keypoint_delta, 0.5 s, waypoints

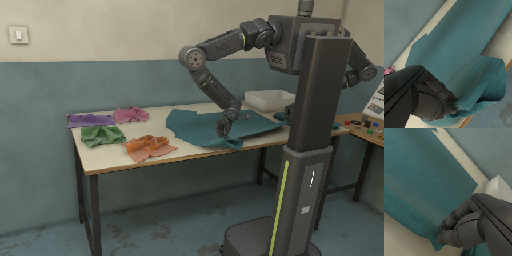R 596 584 1759, 0 100 0, -59 0 81, 1, tips 13 32 106, 19 44 106, 5 47 106, -11 38 102, -23 40 92. L 196 581 1438, 0 100 0, 20 0 -98, 0, tips 11 -36 105, 18 -43 106, 5 -44 106, -10 -38 103, -23 -40 92. Base. Camera 658, 2 36 93, 100 -6 0

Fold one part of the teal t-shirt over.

R500501500498499503503499496t504537479i496479490m499488494r500500499l500501500 L498494504500501497499501505t506467481i498521489m499510495r500499500l500500500 B500500500
